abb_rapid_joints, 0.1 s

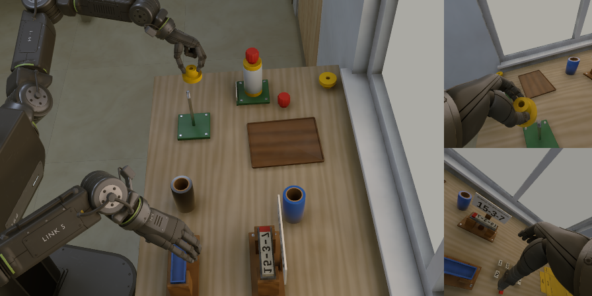R joints 137 32 -117 96 97 -68 60, 556 -114 306, 0 0 -100, 100 0 0, 81, tips 13 -10 103, 18 89 104, 3 90 105, -11 90 102, -24 88 86. L joints 44 114 -43 110 115 -43 31, 432 464 219, 18 -44 -88, -93 -38 0, 27, tips 13 -18 104, 20 -56 105, 5 -58 105, -8 -36 47, -18 -35 42. Torso joints 621. Base. Camera 827 -567 1239, -19 59 -78, 97 22 -7
T_ROB_R: MoveAbsJ [137.3,31.6,-117.4,95.7,97.2,-67.6,60.5], vmax, fine, tool0;
T_ROB_R: g_MoveTo 80.6;
T_ROB_R: Set_thumb [12.5,-10.4,103.3];
T_ROB_R: Set_index [17.7,89.0,104.3];
T_ROB_R: Set_middle [3.3,89.6,105.3];
T_ROB_R: Set_ring [-10.5,89.9,102.2];
T_ROB_R: Set_little [-23.7,87.8,85.8];
T_ROB_L: MoveAbsJ [44.4,113.9,-43.2,109.5,115.1,-42.6,30.8], vmax, fine, tool0;
T_ROB_L: g_MoveTo 26.8;
T_ROB_L: Set_thumb [13.0,-18.0,104.4];
T_ROB_L: Set_index [19.5,-56.4,105.3];
T_ROB_L: Set_middle [4.8,-58.5,105.1];
T_ROB_L: Set_ring [-8.3,-35.6,47.3];
T_ROB_L: Set_little [-18.4,-35.1,42.5];
Set_torso [621.0];
Set_base [0.0,0.0,0.0];

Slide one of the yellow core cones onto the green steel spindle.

T_ROB_L: MoveAbsJ [44.3,114.2,-43.5,110.5,114.7,-41.9,31.5], vmax, fine, tool0;
T_ROB_L: g_MoveTo 12.1;
T_ROB_L: Set_thumb [14.2,-41.2,97.4];
T_ROB_L: Set_index [18.0,-45.6,101.6];
T_ROB_L: Set_middle [4.6,-45.7,100.4];
T_ROB_L: Set_ring [-8.5,-34.9,48.1];
T_ROB_L: Set_little [-18.1,-35.1,42.4];
Set_base [0.1,0.2,0.0];
